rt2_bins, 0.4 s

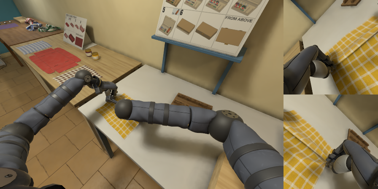R 480 127 40, 1 1 -100, 94 -33 1, 0, tips 15 39 124, 20 50 125, 3 49 125, -13 47 122, -28 49 109. L 579 318 37, 0 -2 -100, -81 58 -2, 0, tips 13 -45 123, 22 -46 124, 4 -49 126, -12 -47 122, -28 -49 109. Base. Head 15 44. Camera 130 21 563, 69 18 -69, 26 -97 0

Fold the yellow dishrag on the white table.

0 129 128 130 128 128 128 255 128 128 128 128 128 128 128 128 128 128 128 128 128 128 128 128 128 131 128 128 128 255 128 128 128 128 128 128 128 128 128 128 128 128 128 128 128 128 128 128 128 128
